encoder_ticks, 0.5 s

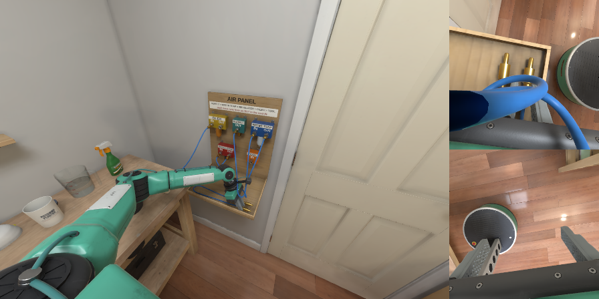R joints 6 137 -17 129 126 -58 19, 370 -443 306, 0 0 -100, 0 -100 0, 110. L joints 61 42 -77 86 89 -65 -52, 628 181 17, 0 -42 -91, -100 -1 1, 19. Torso joints 715. Base. Head 26 32. Camera 136 39 669, 77 37 -53, 43 -90 0
2118,3602,1853,3518,3482,1391,2259,110,2745,2526,1168,3021,3066,1308,1452,19,715,0,0,2048,2339,2407

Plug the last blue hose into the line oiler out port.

2119,3602,1853,3518,3482,1390,2258,110,2742,2527,1164,3029,3051,1318,1461,0,715,0,0,2048,2339,2407
